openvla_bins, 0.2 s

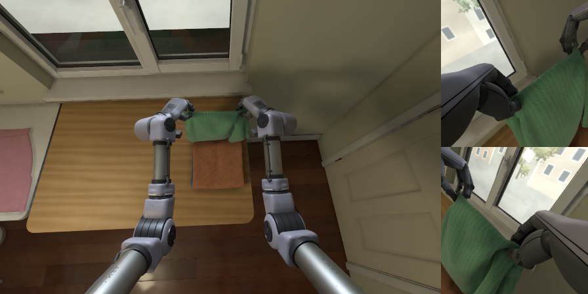R 85 -142 808, -32 11 94, -41 -91 -3, 1, tips 17 44 122, 22 60 126, 5 60 126, -12 58 120, -29 53 109. L -126 -136 806, 31 9 95, -29 96 0, 1, tips 16 -44 123, 22 -60 126, 5 -60 127, -12 -57 120, -29 -51 109. Base. Camera 1045, 0 -36 -93

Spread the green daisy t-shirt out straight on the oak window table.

128 113 117 125 125 129 0 128 128 128 128 128 128 128 128 128 128 128 128 128 128 128 127 113 118 125 129 127 0 128 128 128 128 128 128 128 128 128 128 128 128 128 128 128 128 128 128
